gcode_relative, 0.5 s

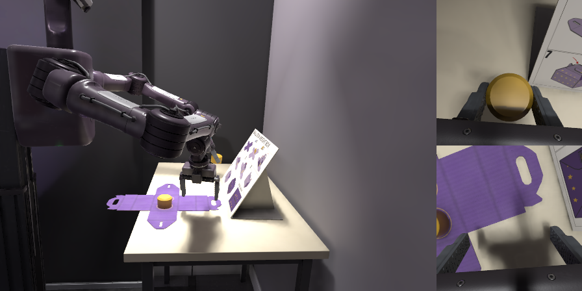R 486 -92 76, 12 22 -97, 87 -50 0, 110. L 689 285 97, 50 -10 -86, -23 -97 -2, 55. Base. Camera 197 -996 471, 35 91 -22, 94 -35 5

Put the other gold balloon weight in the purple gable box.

T2 G91 G1 X-94.1 Y-70.3 Z0.0 A-0.1 B1.8 C-17.3 S48.8
